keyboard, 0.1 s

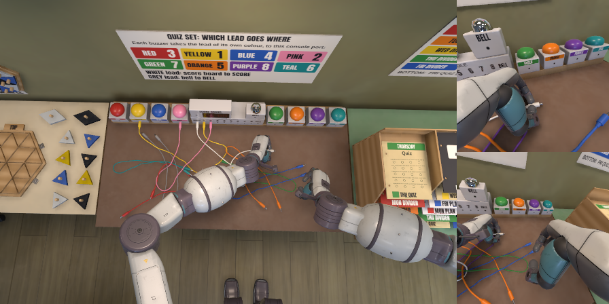R 292 1076 105, -29 96 -3, 54 19 82, 10, tips 24 37 133, 26 80 136, 9 54 92. L 194 1231 280, 44 90 1, 1 1 -100, 0, tips 24 -43 133, 27 -67 136, 9 -54 80. Base. Camera 1236, 1 98 22, 100 -1 0

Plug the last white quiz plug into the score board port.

L> a2 r9 s3 thumb 0 1 0 index 0 -2 1
